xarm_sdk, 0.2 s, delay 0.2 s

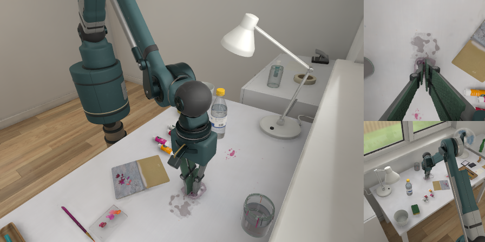R 435 -843 22, 0 0 -100, -71 71 0, 4. Camera 361 -1244 542, 9 82 -56, 99 -14 -4
arm.set_servo_cartesian([435.1, -842.8, 22.5, -180.0, -0.3, -135.1])
arm.set_gripper_position(23)

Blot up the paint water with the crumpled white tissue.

arm.set_servo_cartesian([450.4, -827.4, 21.5, -180.0, -0.1, -135.1])
arm.set_gripper_position(38)
